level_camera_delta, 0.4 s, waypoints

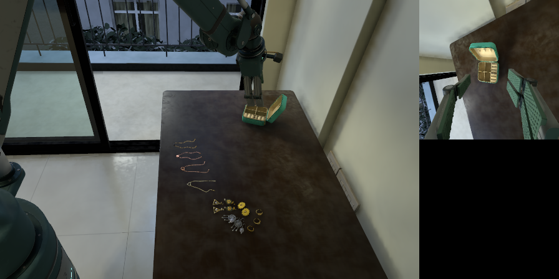R 213 633 968, 28 92 27, -21 33 -92, 100. Camera 806, 3 68 73, 100 -5 0

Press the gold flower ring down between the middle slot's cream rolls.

done
